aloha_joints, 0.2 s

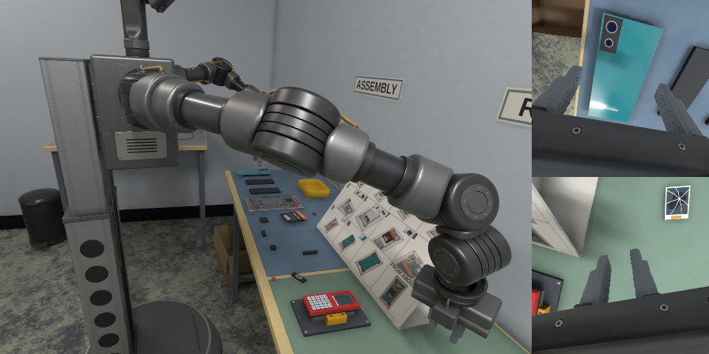R joints 95 65 -126 49 -47 32 -115, 534 -701 77, 31 14 -94, 38 -93 -1, 25. L joints 102 37 -127 95 -59 7 -39, 538 327 65, 0 -1 -100, -10 -99 1, 88. Torso joints 754. Base. Camera 71 -947 500, 35 87 -35, 93 -35 6
[1.774, 0.648, -2.215, 1.666, -1.030, 0.118, -0.676, 0.80, 1.659, 1.130, -2.204, 0.856, -0.824, 0.563, -2.010, 0.23, 0.754, 0.000, 0.000, 0.000]

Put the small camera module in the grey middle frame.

[1.774, 0.650, -2.215, 1.668, -1.030, 0.117, -0.675, 0.80, 1.552, 1.077, -2.208, 0.715, -0.746, 0.652, -2.015, 0.23, 0.754, 0.000, 0.000, 0.000]
